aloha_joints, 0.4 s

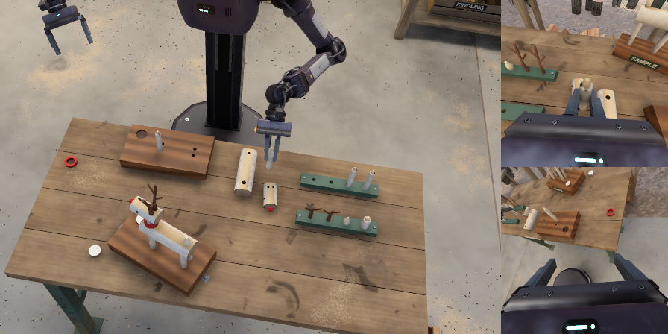R joints 67 134 -72 122 -46 43 -94, 318 -456 261, 52 44 -73, 32 -89 -31, 110. L joints 2 43 -9 120 -28 -56 -115, 569 263 143, 81 4 -59, 4 -100 -1, 17. Torso joints 739. Base. Camera 1550 259 1547, -55 -3 -83, -15 99 6
[0.029, 0.742, -0.157, 2.095, -0.484, -0.983, -2.007, 0.16, 1.177, 2.345, -1.250, 2.124, -0.803, 0.752, -1.632, 1.00, 0.739, 0.000, 0.000, 0.000]

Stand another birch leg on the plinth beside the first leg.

[0.185, 0.681, -0.475, 2.131, -0.288, -1.105, -2.116, 0.09, 1.177, 2.345, -1.251, 2.124, -0.803, 0.753, -1.633, 1.00, 0.739, 0.000, 0.000, 0.000]
